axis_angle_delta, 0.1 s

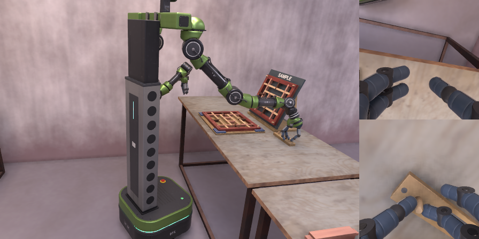R 618 -617 28, 1 6 -100, -37 93 5, 15, tips 0 -11 145, 12 34 147, -12 9 145. L 440 285 145, 14 3 -99, 28 96 7, 23, tips 0 21 145, 12 -20 147, -12 -19 146. Base. Camera -869 -1398 677, 57 75 -34, 81 -59 5

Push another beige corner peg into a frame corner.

right position: 0.0 0.0 0.7; gripper: 0.0; thumb: 0.0 0.4 -0.2; index: 0.0 -0.1 0.0; middle: 0.0 -0.5 -0.2
left position: 0.0 0.0 0.0; thumb: 0.0 0.0 0.0; index: 0.0 0.1 0.0; middle: 0.0 0.0 0.0
base: 0.0 0.0 0.0
